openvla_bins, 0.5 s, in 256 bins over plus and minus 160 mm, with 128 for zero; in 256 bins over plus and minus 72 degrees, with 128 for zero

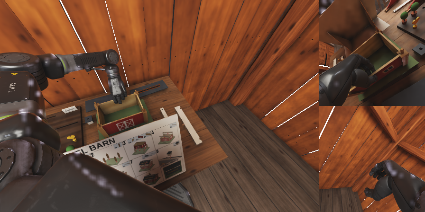R 499 -48 208, 11 15 98, 18 -98 13, 40, tips 15 20 124, 21 74 125, 4 74 125, -12 75 122, -27 77 109. L -233 -35 684, -8 53 84, -33 -81 48, 3, tips 17 -39 125, 22 -57 123, 5 -56 121, -10 -40 66, -22 -39 60. Base. Head 22 51. Camera 1427, 0 -62 -79

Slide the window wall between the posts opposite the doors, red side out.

128 128 128 128 128 128 106 128 128 128 128 128 128 128 128 128 128 128 128 128 128 128 128 128 128 128 128 128 91 127 143 129 129 114 130 129 114 131 128 128 128 128 128 128 128 128 128 128 128
